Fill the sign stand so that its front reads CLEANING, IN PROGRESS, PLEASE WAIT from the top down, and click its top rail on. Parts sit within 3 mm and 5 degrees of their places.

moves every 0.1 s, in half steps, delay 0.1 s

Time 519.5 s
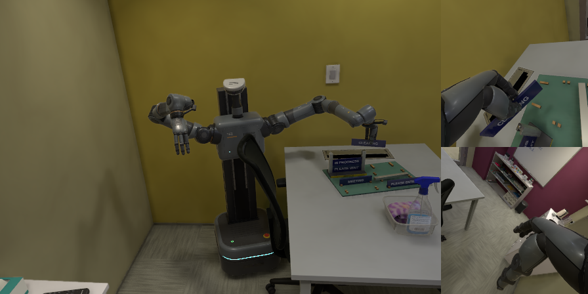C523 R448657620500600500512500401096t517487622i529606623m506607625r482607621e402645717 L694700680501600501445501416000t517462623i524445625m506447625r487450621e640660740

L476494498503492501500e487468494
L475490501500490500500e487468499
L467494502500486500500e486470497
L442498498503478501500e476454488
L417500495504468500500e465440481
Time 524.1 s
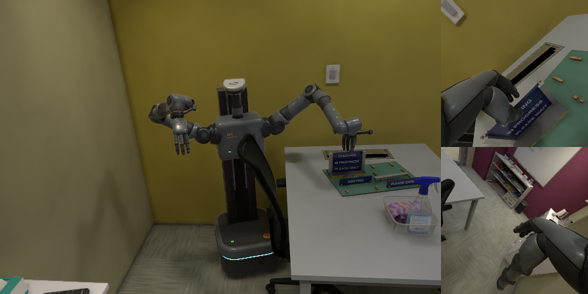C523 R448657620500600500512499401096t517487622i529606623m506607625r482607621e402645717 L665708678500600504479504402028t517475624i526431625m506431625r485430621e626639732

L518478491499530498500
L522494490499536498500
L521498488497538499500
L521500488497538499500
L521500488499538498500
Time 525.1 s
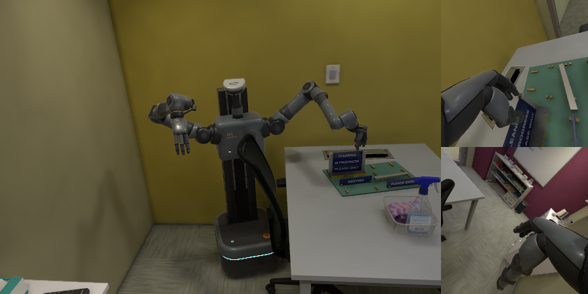C523 R448657620500600500512499401096t517487622i529606623m506607625r482607621e402645717 L676702672504600501425503434036t517479624i526427625m506427625r485427621e626637740

L521500488497540499500
L522500490497538499500
L522498490496538500500e499504526
L523498487496538500500
L523500487497538499500
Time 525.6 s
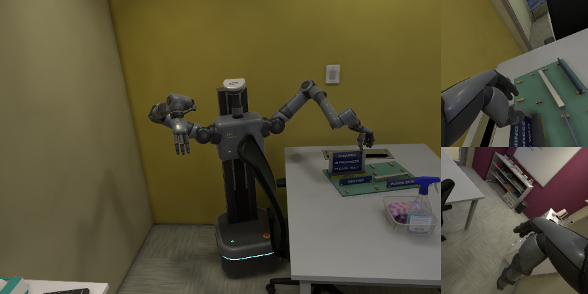C523 R447657620500600500512500401096t517487622i529606623m506607625r482607621e402645717 L682702669504600497406503465036t517479624i526427625m506427625r485427621e625637747

L524502489497538499500
L521506488498538501500
L521512488498538501500
L524518489496538501500
L524520489496538501500
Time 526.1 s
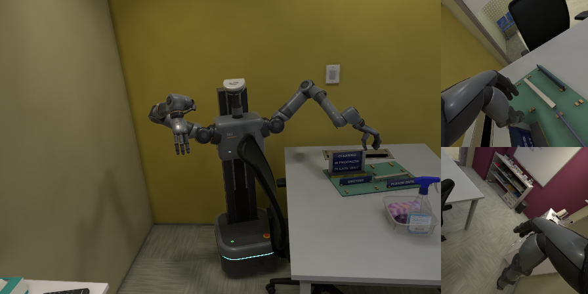C523 R447657620500600499512499401096t517487622i529606623m506607625r482607621e402645717 L688703666502600494400502500036t517479624i526427625m506427625r485427621e625638751

L524522489498538501500
L521522488498538501500
L521522488496538501500
L523522487496538501500
L524524489498538501500
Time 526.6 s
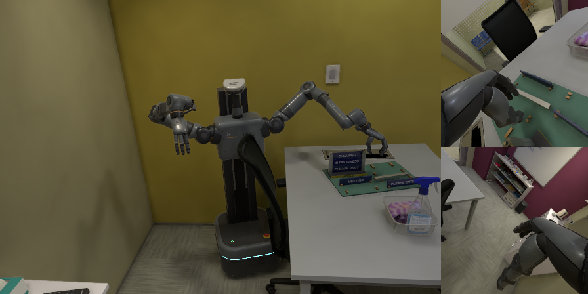C523 R448657620500600500512499401096t517487622i529606623m506607625r482607621e402645717 L694709662498600492407501536036t517479624i526427625m506427625r485427621e627641752

L523524487498538501500
L523524487498538501500
L523522487498538501500
L524522489498540501500
L524522489501540502500
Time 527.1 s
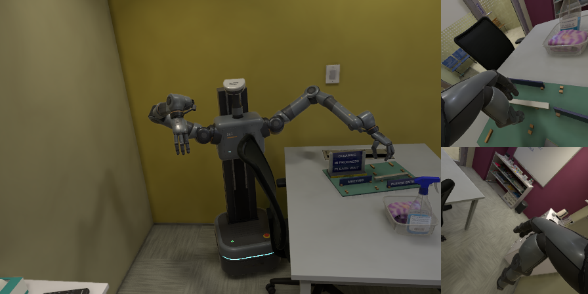C523 R448657620500600499512499401096t517487622i529606623m506607625r482607621e402645717 L700715659494599491425501566036t517479624i526427625m506427625r485427621e633648751

L523522487501538502500
L523524487501538502500
L524524489500540500500
L523522487498540501500
L523522487501538502500
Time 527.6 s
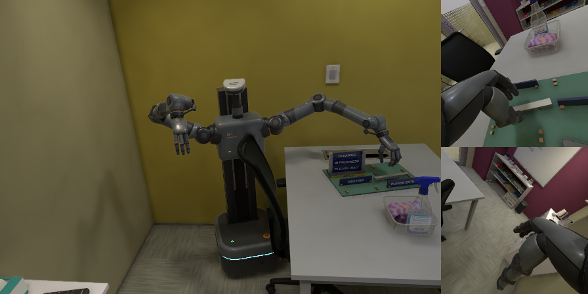C523 R448657620500600499512499401096t517487622i529606623m506607625r482607621e402645717 L706721656490599494453500588036t517479624i526427625m506427625r485427621e640659743

L520520486501538502500
L519518489500534500500
L516514492500526500500
L509510497500516500500
L504504499
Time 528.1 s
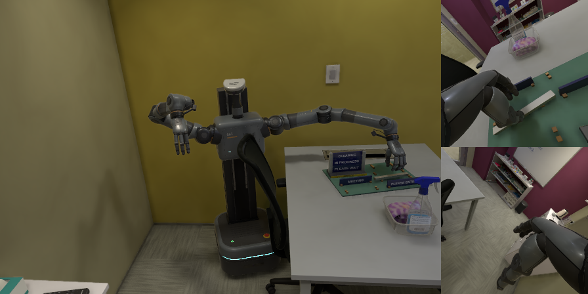C523 R448657620500600499512499401096t517487622i529606623m506607625r482607621e402645717 L711727652487599497483500599036t517479624i526427625m506427625r485427621e643673727

hold
hold
hold
L501508502
L499518503
